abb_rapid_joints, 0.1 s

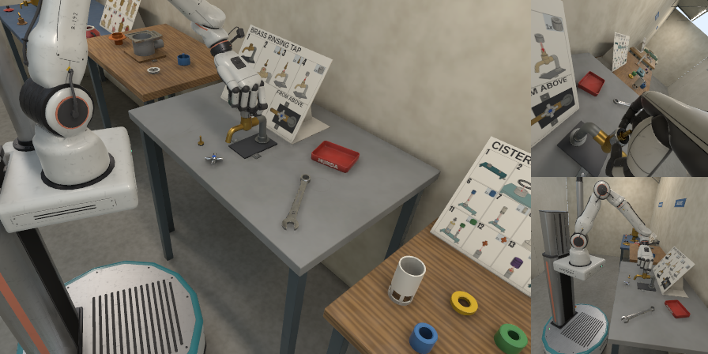R joints -33 18 114 -65 73 102, 543 141 972, 1 -3 -100, 45 -89 3, 17, tips 24 37 155, 25 88 156, 9 62 91, -14 59 81, -31 59 73. Torso joints 561. Base. Camera 223 -875 1570, 28 73 -62, 94 -33 4
MoveAbsJ [-32.6,17.8,114.4,-65.1,72.5,102.4], vmax, fine, tool0;
g_MoveTo 16.8;
Set_thumb [24.2,36.9,154.9];
Set_index [24.9,87.8,156.4];
Set_middle [9.1,62.1,90.8];
Set_ring [-14.4,58.9,80.8];
Set_little [-30.9,59.1,73.0];
Set_torso [560.9];
Set_base [0.0,0.0,0.0];

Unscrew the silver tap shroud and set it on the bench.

MoveAbsJ [-30.2,10.0,125.2,-70.3,51.7,97.3], vmax, fine, tool0;
g_MoveTo 2.0;
Set_thumb [24.1,46.9,151.8];
Set_index [25.8,80.8,153.5];
Set_middle [9.1,64.1,88.8];
Set_ring [-14.4,60.9,78.8];
Set_little [-30.3,59.1,72.5];
Set_base [0.1,-0.2,0.0];
